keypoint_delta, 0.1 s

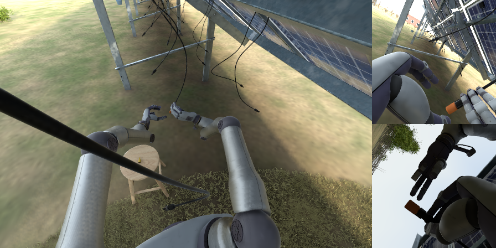R -74 610 718, -60 -21 77, -68 -37 -63, 10, tips 17 41 136, 24 68 138, 6 68 138, -13 63 134. L -155 620 674, 74 37 57, 54 19 -82, 64, tips 17 -11 137, 26 -91 138, 5 -92 138, -11 -31 88. Camera 1444, 0 73 68, 100 0 0

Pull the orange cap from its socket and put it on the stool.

R500500500493496493507504506t503529487i498481493m500489495r500500499 L510503507495501506504504493t500493500i500505500m500505500r500500500
